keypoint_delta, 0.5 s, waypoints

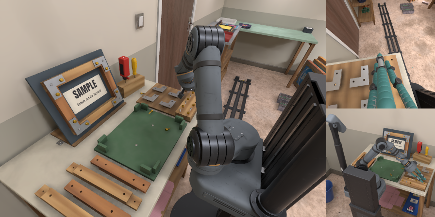R 208 516 864, 32 67 66, 91 -41 -2, 26. Base. Camera 582, 4 62 79, 100 -7 0

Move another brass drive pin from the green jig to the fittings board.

R465476438496538445473526494 B500500500
